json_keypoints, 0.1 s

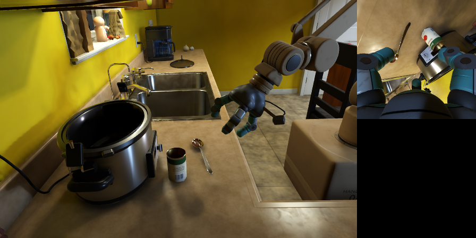R 215 -535 150, 8 -60 -80, 20 -77 60, 84, tips 0 -53 119, 45 26 119, -45 26 119. Camera 794 -643 446, -90 -5 -43, -3 100 -5
{"arm": {"points": [205.0, -462.7, 245.2, 204.1, -494.7, 118.4, 225.1, -574.8, 181.0], "thumb": [0.0, -52.7, 119.5], "index": [45.1, 26.1, 119.1], "middle": [-45.1, 26.0, 119.4]}}

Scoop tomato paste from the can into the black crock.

{"done": true}
